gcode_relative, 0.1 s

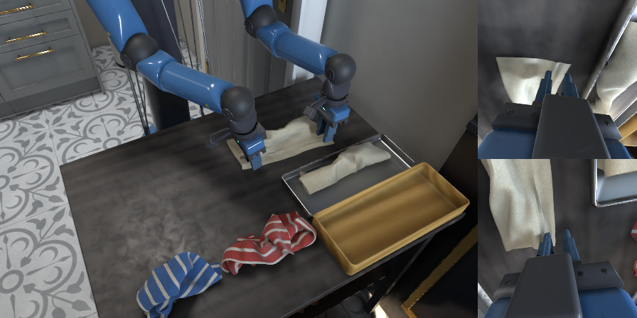R 551 41 40, 0 21 -98, 100 0 0, 22. L 552 274 32, 0 0 -100, 100 0 0, 23. Base. Camera 1104 -284 790, -58 30 -76, 46 89 -1

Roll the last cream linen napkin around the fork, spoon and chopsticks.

T1 G91 G1 X1.0 Y1.3 Z-4.7
T2 G91 G1 X0.2 Y0.5 Z-3.7 A0.0 B0.2 C0.2 S22.8
